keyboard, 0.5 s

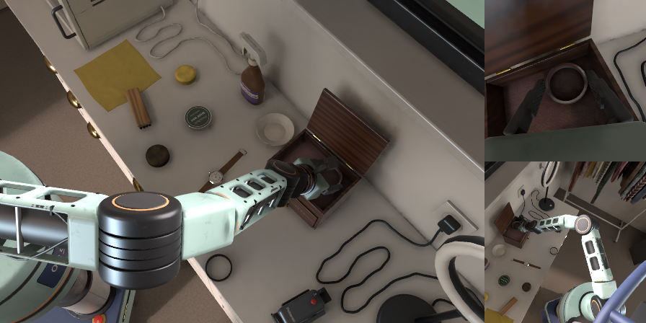R 224 953 418, 63 68 38, 52 0 -85, 67. Camera 1066, 1 90 43, 100 -1 0

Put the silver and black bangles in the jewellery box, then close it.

> w1 z13
